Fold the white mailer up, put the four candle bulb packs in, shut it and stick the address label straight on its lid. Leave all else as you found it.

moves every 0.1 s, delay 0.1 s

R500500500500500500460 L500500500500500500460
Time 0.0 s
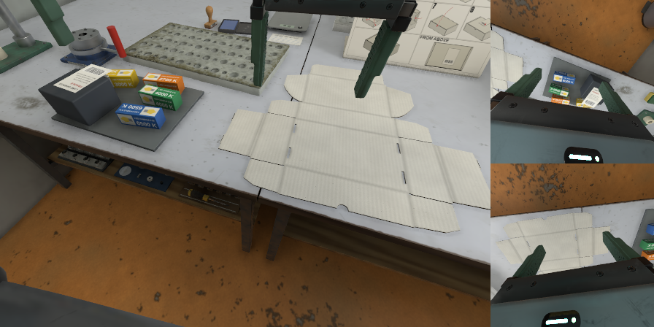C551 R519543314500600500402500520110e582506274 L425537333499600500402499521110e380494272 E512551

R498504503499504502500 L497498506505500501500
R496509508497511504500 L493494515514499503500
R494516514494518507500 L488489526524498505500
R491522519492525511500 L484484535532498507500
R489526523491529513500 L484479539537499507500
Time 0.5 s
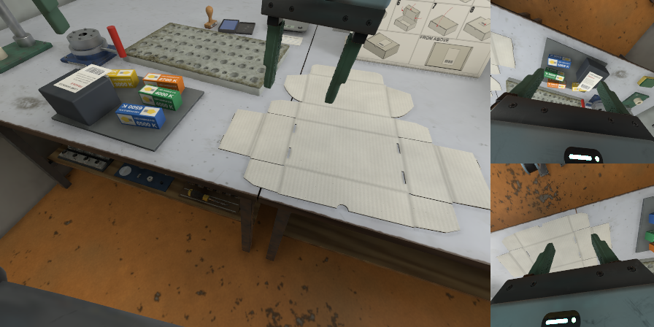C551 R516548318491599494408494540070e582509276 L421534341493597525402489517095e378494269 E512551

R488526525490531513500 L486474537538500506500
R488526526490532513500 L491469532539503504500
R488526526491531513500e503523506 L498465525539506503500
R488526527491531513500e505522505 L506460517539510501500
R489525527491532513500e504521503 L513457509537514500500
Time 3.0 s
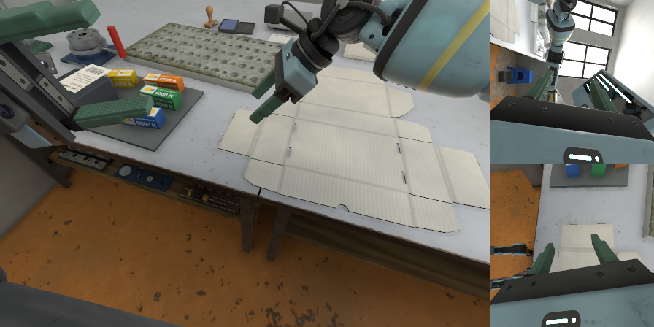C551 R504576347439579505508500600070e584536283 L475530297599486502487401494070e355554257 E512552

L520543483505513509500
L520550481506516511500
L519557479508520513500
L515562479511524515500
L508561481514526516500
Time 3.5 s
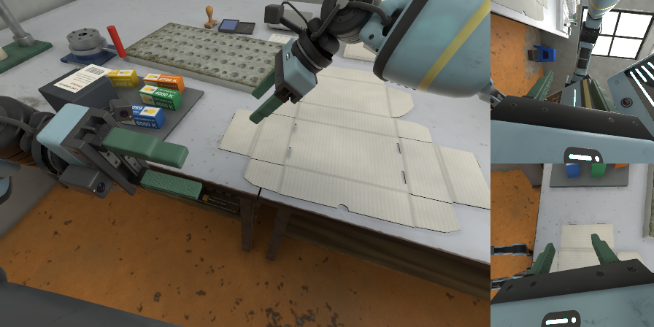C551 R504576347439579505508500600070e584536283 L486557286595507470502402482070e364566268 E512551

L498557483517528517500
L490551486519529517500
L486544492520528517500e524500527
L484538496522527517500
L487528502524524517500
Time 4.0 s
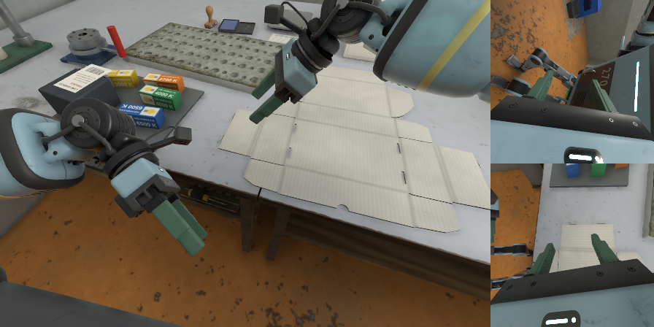C551 R504576347439579505508500600070e584536283 L483585279561549438512417446070e378574283 E512551

L491519509526522517500
L497507517529519516500
L503496524532516515500
L509484529534512513500
L514476533535509511500e539459528
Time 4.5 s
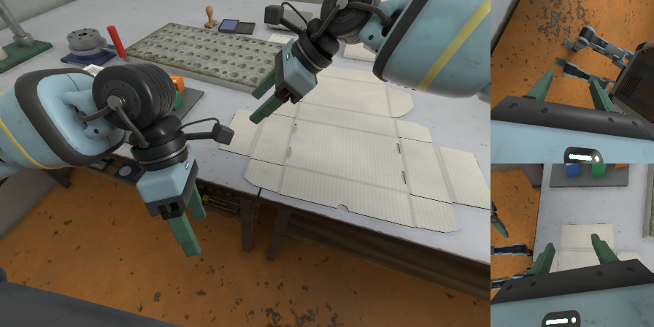C551 R504577347439579505508500600070e584536283 L481590287520590462504461408070e395566299 E512551

L516471535535508510500e535444524
L516470534533507509500e530435516
L513475527525505507500e522447508
L509482519517504504500e513462502
L504492509509502502500e506481500
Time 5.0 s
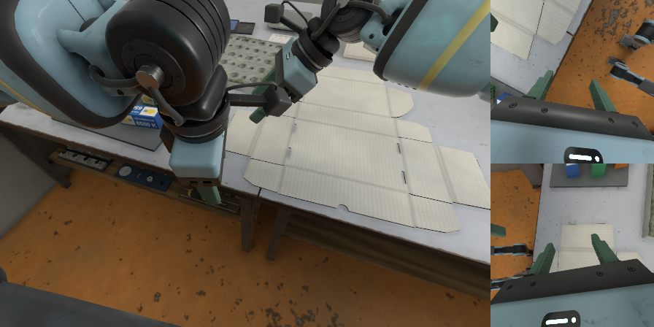C551 R504576347439579505508500600070e583536283 L488576304502599516494516402070e412538310 E512551

hold
hold
hold
B500499499
B503495493
B507487482
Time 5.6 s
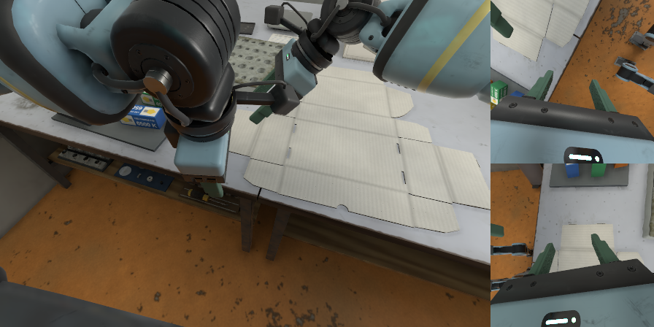C551 R504577347439579505508500600070e584536283 L489575306502598521493521403070e414534310 E512552

B511479471
B515473463
B516470459
B516469458
B515472462
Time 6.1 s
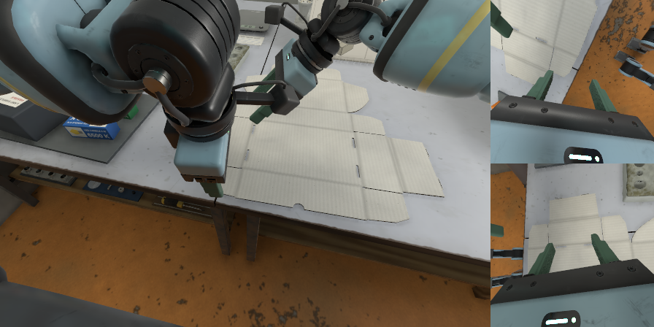C551 R504577347439579505508500600070e584536282 L489575306502598521492521403070e413534310 E512551

B512477469
B508485479
B504493490
hold
hold
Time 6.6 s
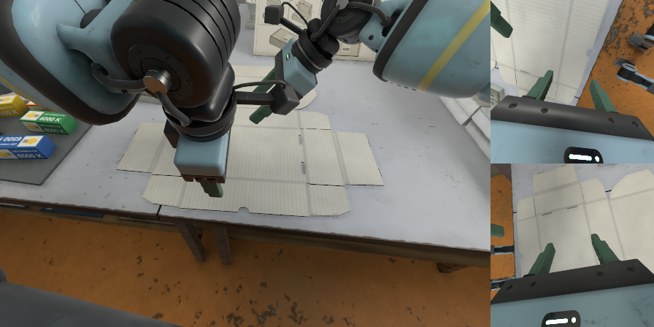C551 R504576347438579505508500600070e583536283 L489575306501598521493521403070e413534310 E512552

hold
hold
hold
hold
hold
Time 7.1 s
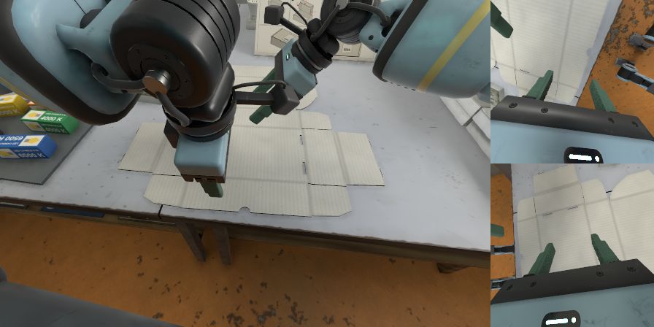C551 R504577347439579505508500600070e584536283 L489575306502598521492521403070e413534310 E512552

E497496
E488484
E478470
E476468
hold
hold
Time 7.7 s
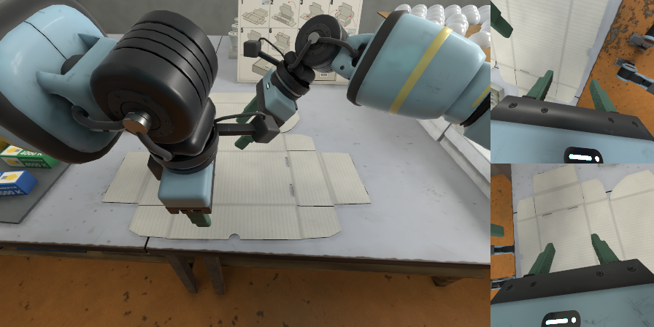C545 R495578346438579500500500600070e579538288 L483577304500598521500521402070e407536302 E507545

hold
hold
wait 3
R500510502 L503508491505500500500e502492500
R500520505 L505516482509500500500e508489501
R501528507 L507523476512500501500e517495505
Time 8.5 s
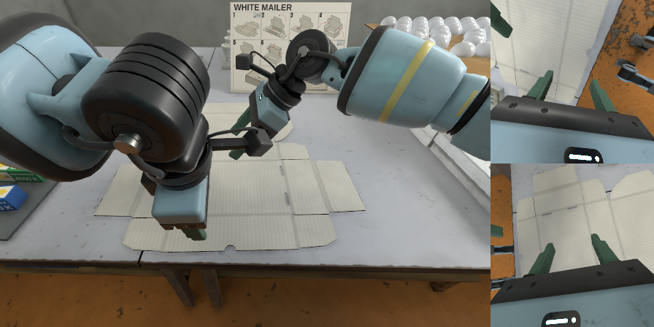C544 R493580346438579499498500600070e578539290 L482579302500597524502524403070e407535300 E506544

R501532508 L507526475513500501500
R500530506 L505524481510500500500
R500526503500501500500 L502520490506500500500
R500522501 L501518497
R500522500 L501517500
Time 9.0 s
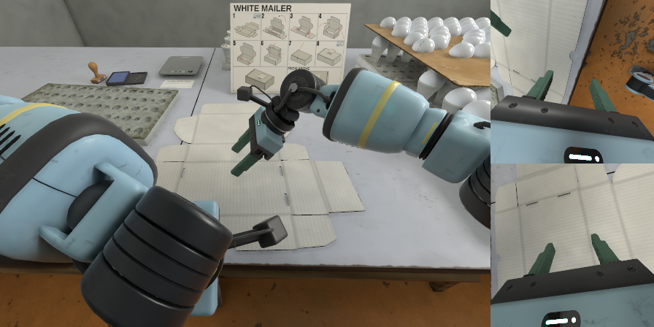C544 R493596349438579499498500600070e575548290 L485591291499591542502542409070e417537303 E506544

R500519498 L500515502
R500513495 L500511502
R501512487 L500510502
R501512477 L500510502
R500512471 L500510502
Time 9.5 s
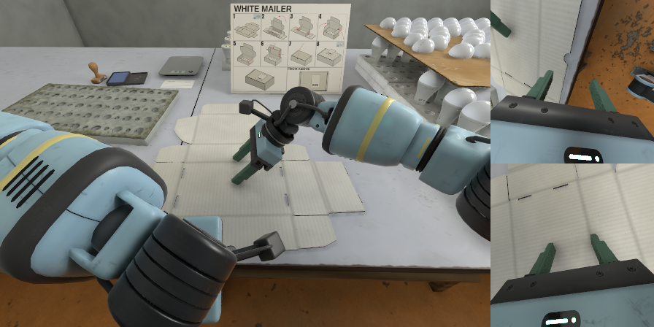C544 R493602348437578500499500600068e577552290 L485599292499591542502542409070e417542304 E506544

R500512471 L500509502
R499512471 L500508503
R499512474 L499508502
R499512482
L500501501
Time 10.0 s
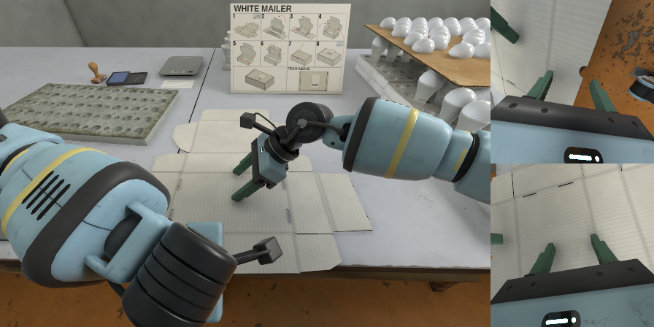C544 R494602336437578500500500600068e587550287 L485604293499591542502542409070e417545303 E506544

hold
hold
L499500507500501500500
L497498514500502500500
R499511496 L497492513e490490498
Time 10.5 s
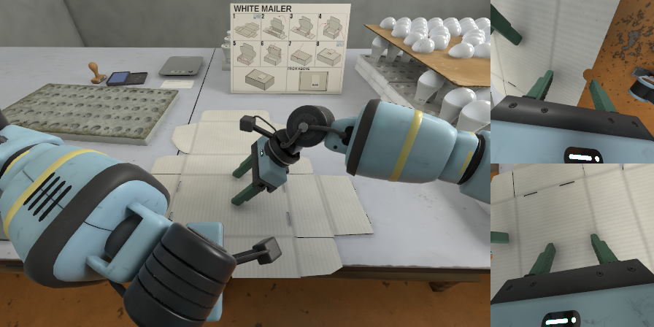C544 R494602334437578500500500600069e588550287 L485604294499591542501542409070e416545303 E506544

L499486509
L500479511499500499500
L500475515497501497500
L500476522494502493500
L499480527490504487500
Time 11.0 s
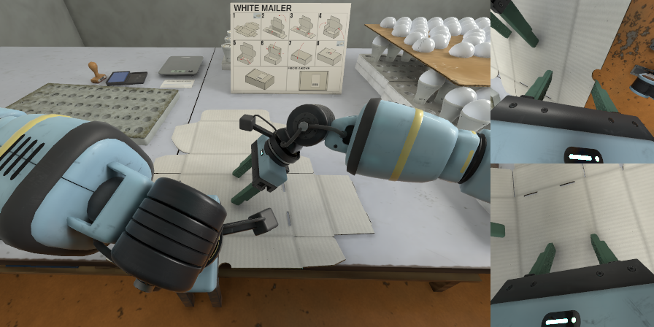C544 R494601334437578500500500600068e588550287 L484595299502592538499538408073e410539302 E506544

L497488531487505481500
L495496531485505478500
L491501531486503479500
L488505530487502481500
L487506526489502485500
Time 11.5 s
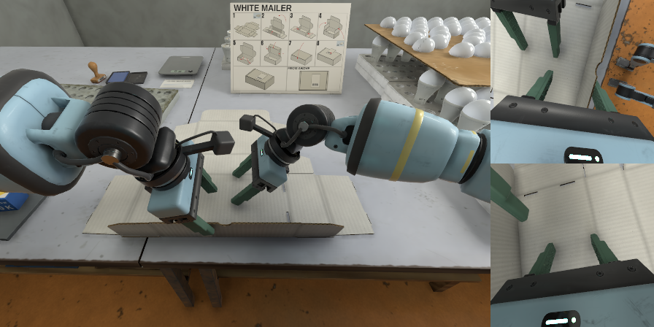C544 R494601334437578500500500600068e588550287 L483589313534593513500514401071e389546292 E506544

L489505521491501489500e487510490
Re498499501 L494503513495500494500e493504495
L497502507e497500498
hold
L499501503501500500500
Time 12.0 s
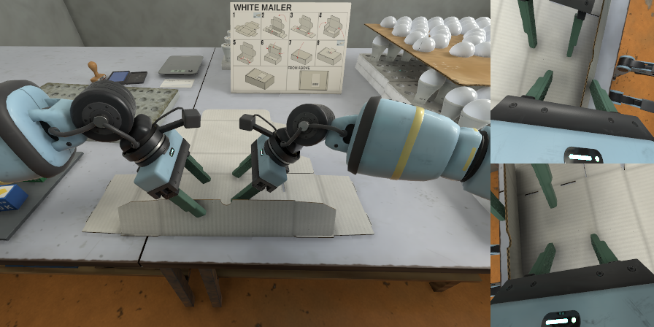C544 R494601334437578500500500600069e588548287 L479591320550587499500499400071e382551287 E506544

hold
hold
R499509497 L498501488501500500460
R500507496 L497501474501501501460
R503501495500499497500 L497502468501501501460
R508494493500499496500 L498502471501501500460
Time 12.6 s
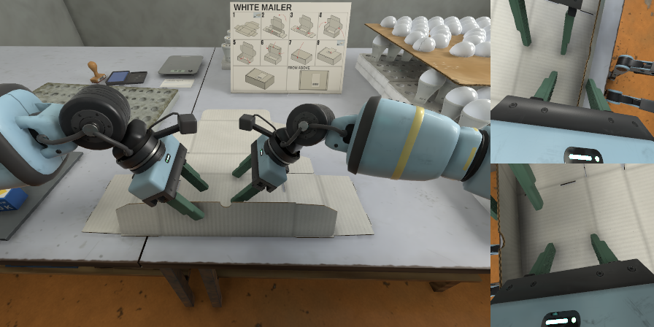C544 R494601334437578500500500600069e588548287 L479591315550586500499500400048e380550285 E506544

R518481492500500495500 L499501480500501500466
R526469490500501493500 L500501490
R533462488500501491500
R536462485500501490500 L500501498
R540469480500501489500
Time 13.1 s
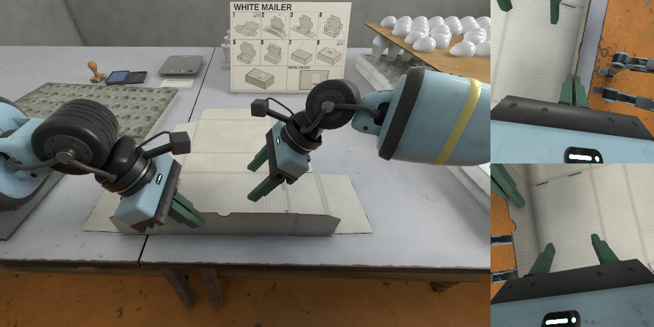C544 R504589328446584500500500600070e596537283 L478591306550586500498501400003e377551282 E506544

R543480474500501488500e525472479
R545491468499500487500
R545498466499500487500
R537504472499500489500
R526510481499500492500
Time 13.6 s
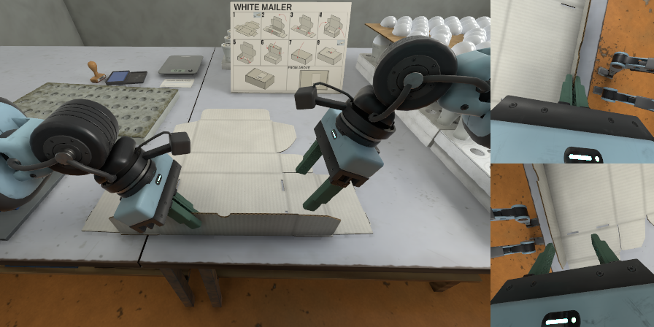C544 R528580314466594501502499600070e611524271 L478591306550586500498501400003e377551282 E506544

R515520491499500495500
R506527500500499497500e499507503
R500522511500499497500
R497512521500500495500
R493505528499500494500
